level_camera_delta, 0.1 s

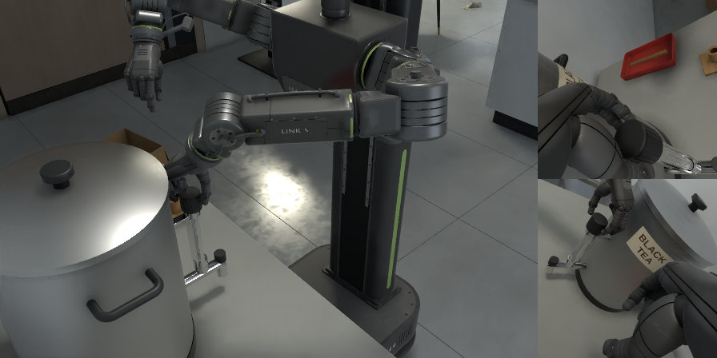R -255 532 1009, 0 100 0, -12 0 -99, 21, tips 13 16 105, 13 63 105, 6 36 62, -8 34 56, -18 32 50. L -167 606 782, 2 100 -1, 93 -2 -37, 43, tips 14 -12 105, 20 -67 106, 5 -67 105, -8 -34 49, -18 -34 44. Base. Camera 875, -3 59 81, 100 4 0

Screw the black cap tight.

R500500500500500500501t500500500i500499500m500500500r500500500l500500500 L500499502500429502505t500502500i499497500m500498500r500501504l500500503 B500500500
